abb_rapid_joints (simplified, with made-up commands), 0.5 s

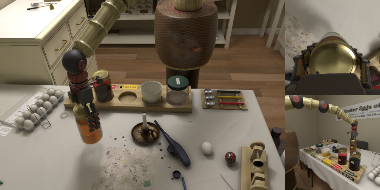R joints 49 75 10 32 -1 60 14, 587 -641 152, 1 -4 -100, -88 -47 1, 91. Torso joints 358. Camera 1325 -535 837, -77 14 -63, 22 97 -6
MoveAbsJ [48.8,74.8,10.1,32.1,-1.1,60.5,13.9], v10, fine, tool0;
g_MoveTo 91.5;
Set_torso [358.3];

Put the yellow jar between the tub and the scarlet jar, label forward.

MoveAbsJ [49.4,60.9,19.0,45.2,-1.1,51.7,13.9], v150, fine, tool0;
g_MoveTo 80.5;
